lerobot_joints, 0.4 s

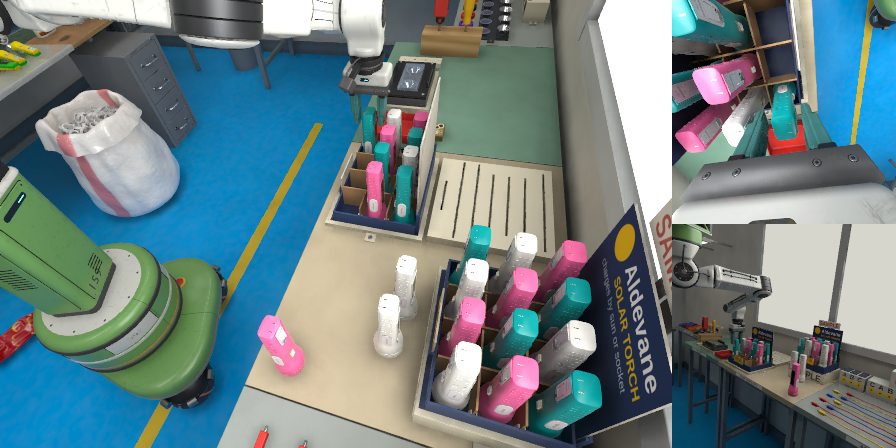R joints 31 91 -115 103 85 -66 4, 852 93 124, 0 0 -100, -93 37 0, 47. Torso joints 519. Base. Camera 786 -618 630, -5 63 -78, 99 -6 -11
{"j1.pos": 31.1, "j2.pos": 90.7, "j3.pos": -114.8, "j4.pos": 103.0, "j5.pos": 84.8, "j6.pos": -65.6, "j7.pos": 4.4, "grip.pos": 50, "t1.pos": 518.9, "forward.pos": 0.0, "left.pos": 0.0, "turn_left.pos": 0.0}

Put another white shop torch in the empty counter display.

{"j1.pos": 31.9, "j2.pos": 92.1, "j3.pos": -113.4, "j4.pos": 104.2, "j5.pos": 86.0, "j6.pos": -66.7, "j7.pos": 4.3, "grip.pos": 50, "t1.pos": 519.0, "forward.pos": 0.0, "left.pos": 0.0, "turn_left.pos": 0.0}
